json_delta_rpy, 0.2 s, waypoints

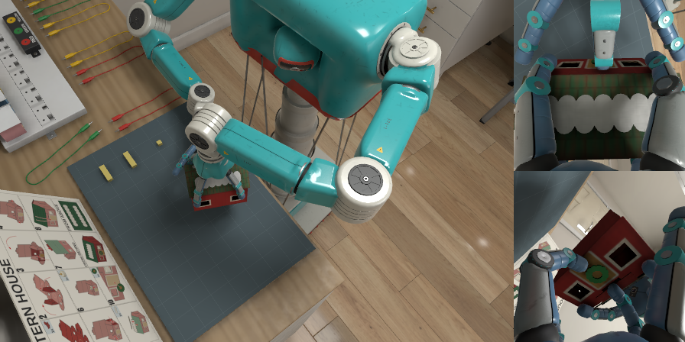R 415 67 120, 53 85 5, -3 -4 100, 37, tips 0 -27 111, 92 0 112, 0 23 111, -92 0 112. L 441 101 146, -1 0 -100, -98 -21 1, 126, tips 0 73 122, 69 0 124, 0 -70 124, -70 0 124. Base. Camera 707 453 1017, -35 -31 -88, -71 70 4

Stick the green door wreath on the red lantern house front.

{"right": {"position": {"x": -5.2, "y": -7.7, "z": -0.9}, "grip": 0.27, "thumb": {"thumb_x": 0.0, "thumb_y": 2.0, "thumb_z": 0.0}, "index": {"index_x": 4.0, "index_y": 0.0, "index_z": -3.0}, "middle": {"middle_x": 0.0, "middle_y": 0.4, "middle_z": 0.0}, "ring": {"ring_x": -3.2, "ring_y": 0.0, "ring_z": -2.7}}, "left": {"position": {"x": 0.2, "y": 0.2, "z": 0.3}, "grip": 0.91, "thumb": {"thumb_x": 0.0, "thumb_y": -0.8, "thumb_z": 0.6}, "index": {"index_x": -4.8, "index_y": 0.0, "index_z": 1.7}, "middle": {"middle_x": 0.0, "middle_y": 4.3, "middle_z": 1.4}, "ring": {"ring_x": 0.9, "ring_y": 0.0, "ring_z": 0.4}}, "base": {"forward": 0.9, "left": 0.0, "turn_left": 0.0}}
